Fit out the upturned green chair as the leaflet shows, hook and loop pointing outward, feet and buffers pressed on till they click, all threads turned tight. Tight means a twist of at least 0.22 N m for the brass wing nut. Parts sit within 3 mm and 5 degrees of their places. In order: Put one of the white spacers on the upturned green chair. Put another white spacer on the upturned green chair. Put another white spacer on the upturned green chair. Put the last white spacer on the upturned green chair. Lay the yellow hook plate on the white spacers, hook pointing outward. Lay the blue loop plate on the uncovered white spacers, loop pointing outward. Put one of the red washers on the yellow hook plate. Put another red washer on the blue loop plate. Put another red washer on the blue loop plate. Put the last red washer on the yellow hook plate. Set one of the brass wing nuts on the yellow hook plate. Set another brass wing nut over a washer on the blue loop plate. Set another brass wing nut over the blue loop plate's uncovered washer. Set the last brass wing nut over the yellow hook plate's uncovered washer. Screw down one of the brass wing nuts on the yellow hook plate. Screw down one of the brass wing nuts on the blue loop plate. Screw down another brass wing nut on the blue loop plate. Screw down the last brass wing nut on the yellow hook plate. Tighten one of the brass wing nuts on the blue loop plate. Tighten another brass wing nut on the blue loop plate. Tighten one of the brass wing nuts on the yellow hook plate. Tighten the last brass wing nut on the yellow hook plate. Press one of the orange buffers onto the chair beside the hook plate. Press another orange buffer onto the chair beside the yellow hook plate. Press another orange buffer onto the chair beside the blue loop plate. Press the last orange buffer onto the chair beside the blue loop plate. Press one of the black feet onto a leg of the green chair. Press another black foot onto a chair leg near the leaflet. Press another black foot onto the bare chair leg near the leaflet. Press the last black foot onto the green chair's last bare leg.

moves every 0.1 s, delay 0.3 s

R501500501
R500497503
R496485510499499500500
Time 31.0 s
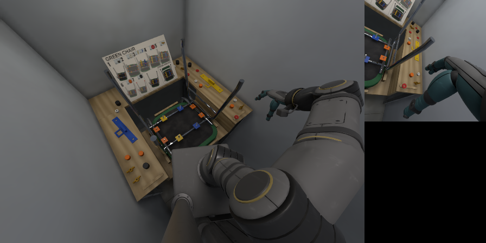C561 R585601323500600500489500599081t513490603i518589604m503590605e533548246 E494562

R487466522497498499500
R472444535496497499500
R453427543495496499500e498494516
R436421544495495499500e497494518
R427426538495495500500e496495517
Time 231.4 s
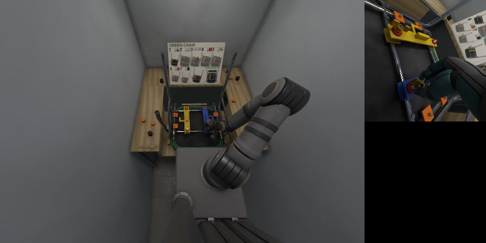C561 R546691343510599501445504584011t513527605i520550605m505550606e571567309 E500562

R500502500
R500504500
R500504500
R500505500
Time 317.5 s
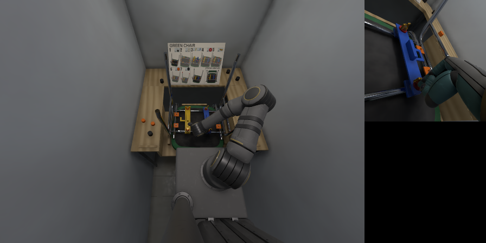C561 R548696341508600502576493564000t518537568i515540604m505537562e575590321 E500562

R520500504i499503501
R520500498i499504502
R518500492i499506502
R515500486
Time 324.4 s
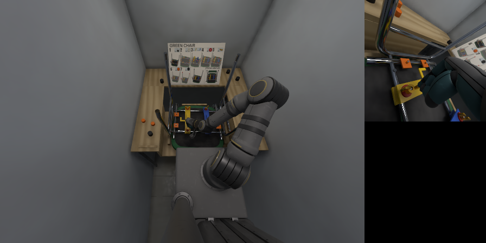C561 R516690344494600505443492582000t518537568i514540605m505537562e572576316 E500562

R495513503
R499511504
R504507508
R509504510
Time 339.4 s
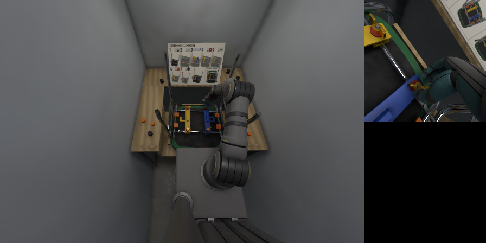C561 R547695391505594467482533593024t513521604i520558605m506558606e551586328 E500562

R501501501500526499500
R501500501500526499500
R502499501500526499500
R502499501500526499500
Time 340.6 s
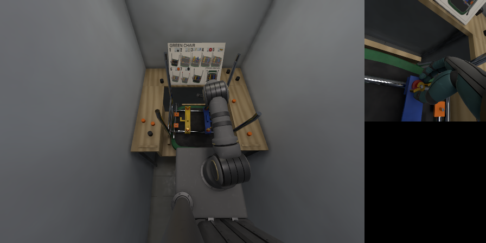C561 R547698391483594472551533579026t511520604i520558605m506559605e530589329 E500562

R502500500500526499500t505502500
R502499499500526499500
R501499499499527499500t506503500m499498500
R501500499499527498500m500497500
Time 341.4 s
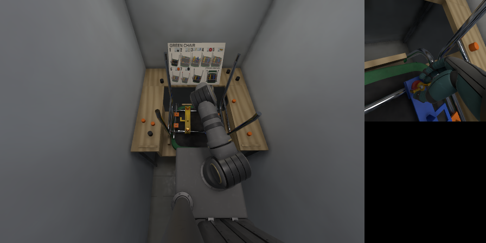C561 R548698392472595484587532538027t511520605i520558605m505559606e520595328 E500562

R501499499499527499500t509504499m498496498
R501499499499527499500
R501499499499526499500t511505499m498495498
R501499499499519499500
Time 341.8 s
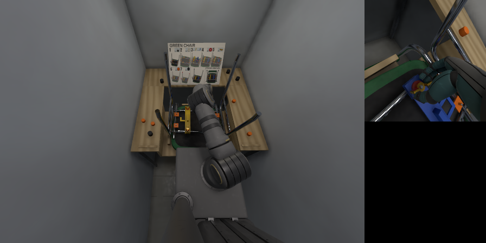C561 R548698392470595493594530513027t510519604i520558605m506559606e518599328 E500562

Rt513505499
Rm498493498
Rt515506499
hold
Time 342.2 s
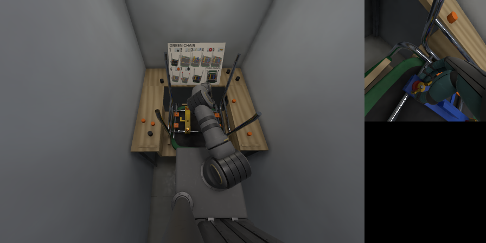C561 R548698391470596500595529487027t509519604i520558605m506560605e518602329 E500562

R500499499500502501500t516507499m498492498
Rt517507499
Rm497492498
Rt517507498
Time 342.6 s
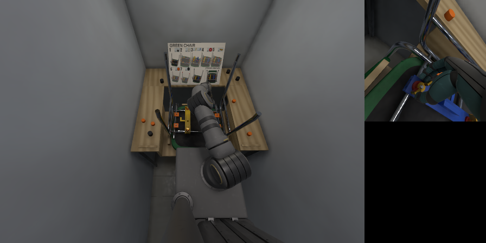C561 R548698391471596501594529485027t509519604i520558605m506560605e518603329 E500562

Rt517507498m497491497
Rt517508498
Rt518508498m498490497
R500499500499498500500t518501498i500506500m498497498
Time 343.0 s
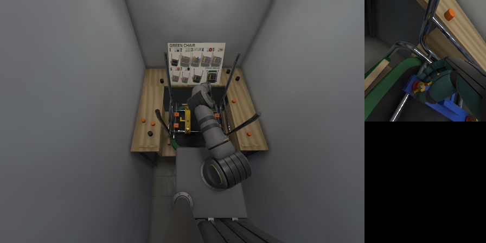C561 R548698391470596501594529485027t510520604i520558605m506560606e518602329 E500562

R500499501499492500500t519497498i500509500m498501498
R500499501500486501500t519496498m497503498
R500499502500483501500t518495499m497503499
R501498502500484501500t514496499m498504500
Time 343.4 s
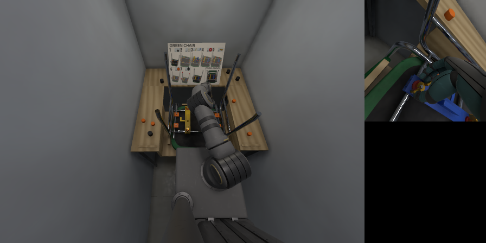C561 R548698391470596501594529485028t511519604i520559605m505560605e518602329 E500562

R501498500499488501500t498498500m498503500e498497499
R501497500500492500500t489498501m502503501
Rt488498501m503502501
R500499500500498500500t489499501m503502501
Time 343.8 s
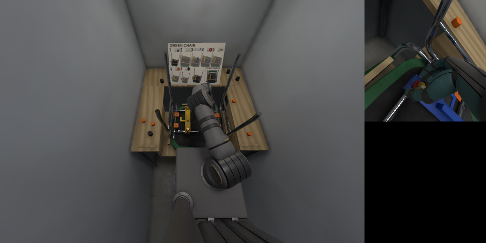C561 R548698392470595496595530501039t529514603i520567605m502563604e518600329 E500562

hold
hold
Rt498500500
R501499500
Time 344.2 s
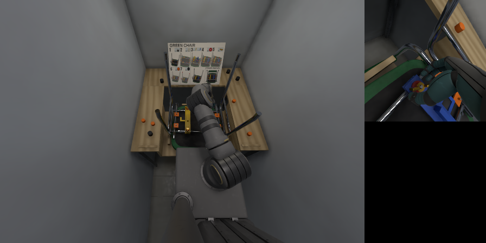C561 R548697392470595494595530508043t517511604i520567605m505567605e517600328 E500562

hold
hold
R501499500
R501499500
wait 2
R501487501500499501500
R501474501501497501500
R502457499501491503500
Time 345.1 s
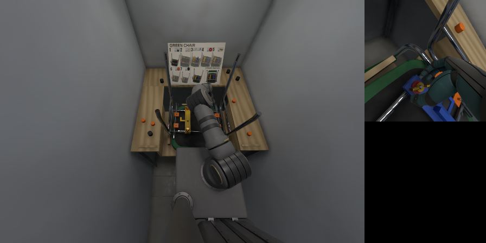C561 R548697392470595494595530508043t513511604i520567605m505567605e517600328 E500562

R502447495502486505500t500503500i500497500m500498500
R502443490503481507500t500505500i500495500m500495500
R503446485504478507500
R504452479505476508500t500505500i500495500m500495500
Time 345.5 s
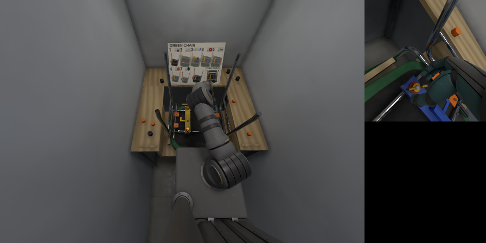C561 R549691392469595493594531511043t513511604i520567605m505567605e517594327 E500562

R505458475505475508500t500504500i500495500m500495500
R507464469505475508500t500504500
R508469464505475507500t500501500i500499500m500499500
R510474459506475507500t500506499i500497500m500498500
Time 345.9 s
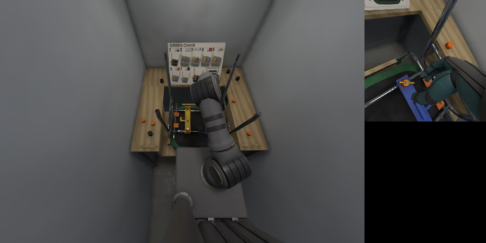C561 R549673388464593490587537532034t513516605i520562605m505562605e520576321 E500562

R510479455506476506500t500501500i500499500m501500500
R510485454506477506500t500506499i500497499m500497499
R509490454505478504500t500499500i500501500m500499500
R508496457505479503500
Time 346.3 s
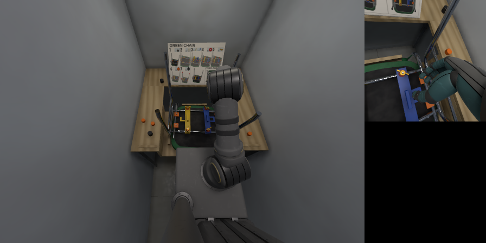C561 R551663377460590485572541556027t513519604i520559605m505559605e530560311 E500562

R506500459505480502500m500501501
R505504462504481501500
R503508465503482499500
R500513469503482498500
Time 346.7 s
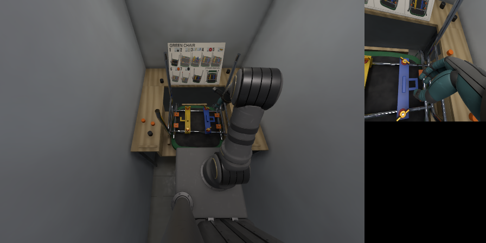C561 R554659363459589481554540574023t513522604i520558605m505557605e541550300 E500562

R497518473503482496500
R493523477502481494500
R490528481501481492500
R486535486500480490500
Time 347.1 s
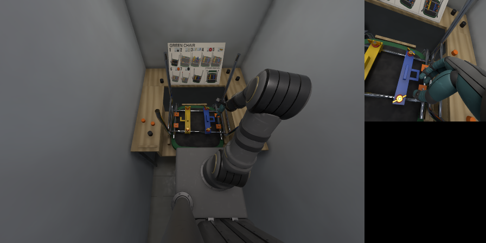C561 R555661351464590478538536585025t513520604i520558605m505558605e547548294 E500562

R484540491499480489500
R482543496498480488500
R481543500498481489500e525530533
R484537502499483491500
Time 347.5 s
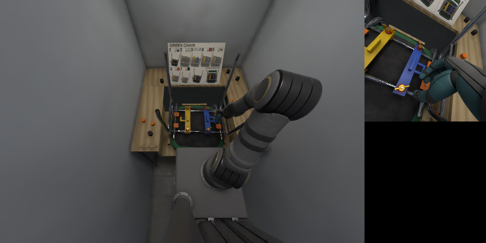C561 R553670345476593473522532592025t513520604i520558605m505558605e553549295 E500562

R488530503499487494500
R493519502499492496500
hold
R499504500500498499500
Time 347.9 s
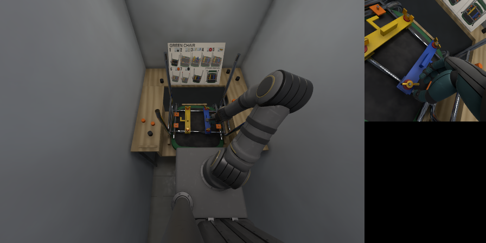C561 R548683343494594468506533594025t513520604i520558605m505558605e561558305 E500562

hold
hold
hold
R500504501500499500500
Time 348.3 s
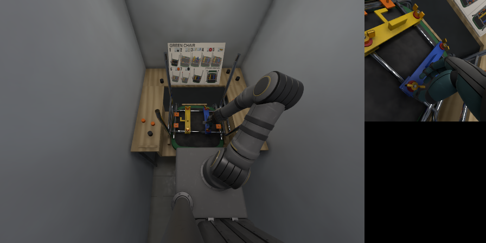C561 R546688344499594467501533594025t513520604i520558605m505558605e562562309 E500562

R500508501
R499514501
R499516500
R500516499500503500500
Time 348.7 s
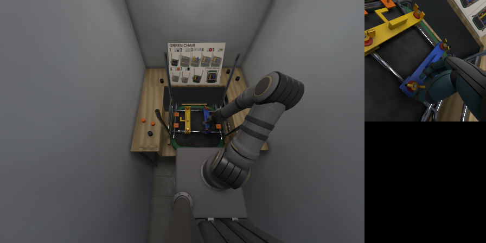C561 R546688344499594467500533594025t513520604i520558605m505558605e563562309 E500562

R500514500500508500500
R501510500500514500500
R501506501500520500500
R502503500500524499500e504506502
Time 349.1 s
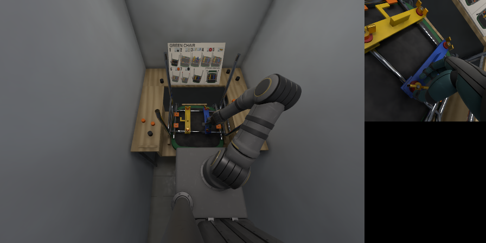C561 R546693344499594467500533594025t513520604i520558605m505558605e566567312 E500562

R502501501500525499500
R502500500500526499500
R501500500500526499500
R501500500500526499500
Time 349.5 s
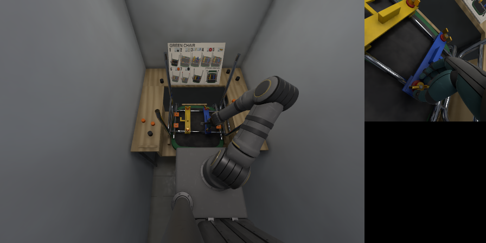C561 R546696344494594468517533593025t513520604i520558605m505558605e568570313 E500562

R501500500500526499500
R502500500499526499500
R502500500499526499500t502502500
R502500500499526499500t503502501m500498499e500504503
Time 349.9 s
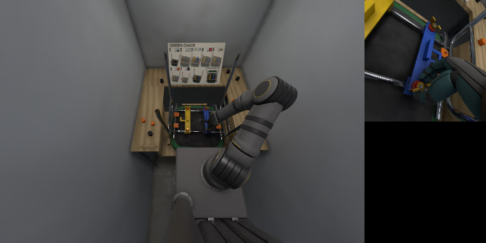C562 R551696342486594471543533584027t511520604i520558605m505559606e573572312 E500562

R502499500500526499500
R502499500500526499500
R502500500500527499500t505503500m499498499
R501500500499527498500
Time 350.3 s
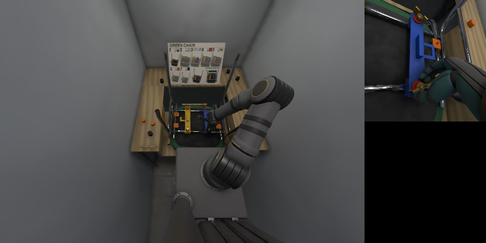C561 R547696344479594475565533569027t511519604i520558605m506559606e567571315 E500562

R501500499499527498500t506504499m499497499
R501500499499526498500
R502500499500526499500t507504499m499496499
R502499499500526499500
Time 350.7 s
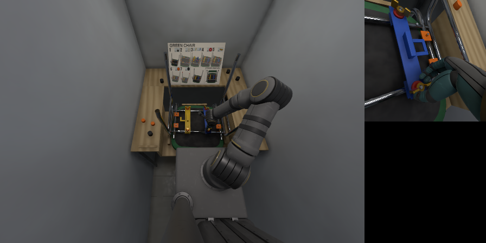C561 R547695344473595482582532547027t510519605i520558605m506559605e567573316 E500562

R501499499500527499500t508505499m498496499e503506502
R501499499499527499500t509505499
R501499499499527499500m498495499
R501500499499527499500t510506499
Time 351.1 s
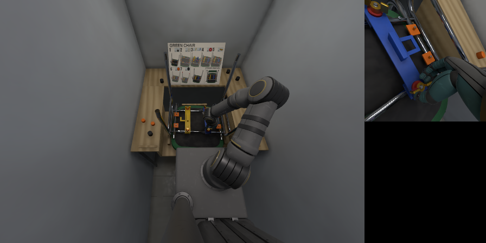C561 R547696344471595489592531523027t510519604i520558605m506560605e566574317 E500562

R501500499499527499500t511506500m498494499
R501499499499527499500t512506499
R501499499499527499500t513507499m498493498
R500499498499528499500t515507499
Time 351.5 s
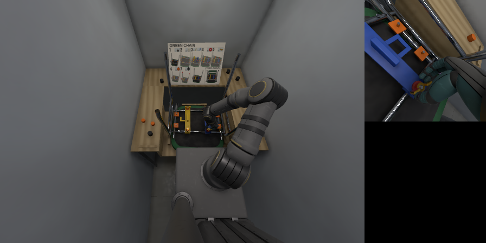C561 R547695344470595498595530496028t509519604i520558605m506560606e567576317 E500562

R500500498500527499500t515508499
R500500499500520500500t517508499m497492498
R500500499t518508499m497491498
Rt519509498
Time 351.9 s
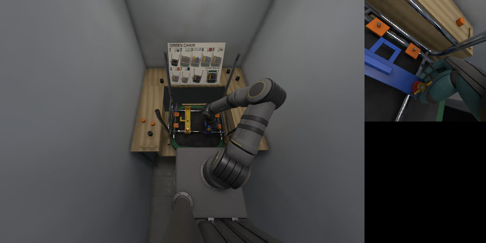C561 R548695344472596505591528470028t508519604i520558605m506560606e567577318 E500562

Rt520509498m497490497
Rt521510498
Rt522510497
Rt522510497m496489497
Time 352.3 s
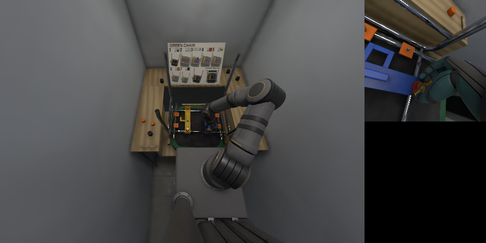C562 R553696342474596510585528456028t507519604i520558605m507561606e572578316 E500562

R500500500499502501500t523508497i500502500m496491497
R500500500499496501500t524502497i500508500m495498497
R500500501499490501500t525500497i500509500m495500497
R500499501499485501500t525499497m495501498
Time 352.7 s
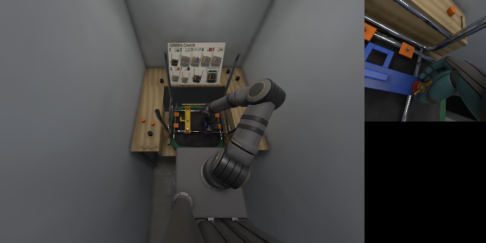C562 R553696342474596510585528456028t508519604i520558605m506560606e572578316 E500562

R500498501499484501500t525498498i500503500m496501499
R501497501499487501500t524497498m497502500
R501496501499491501500t521498498m497503500
Rt505499500m497503500
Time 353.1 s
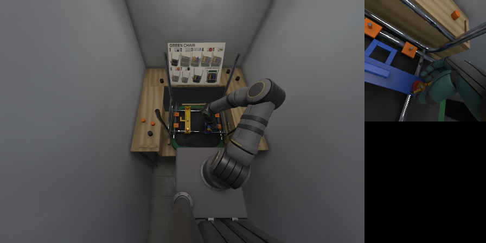C561 R548696344472596507589529465033t512518603i520566605m504561604e567577318 E500562

R500497500500498500500t485497502m499503500
R500499500t480497502m500503500
Rm501502500
Rt492499501m503501501
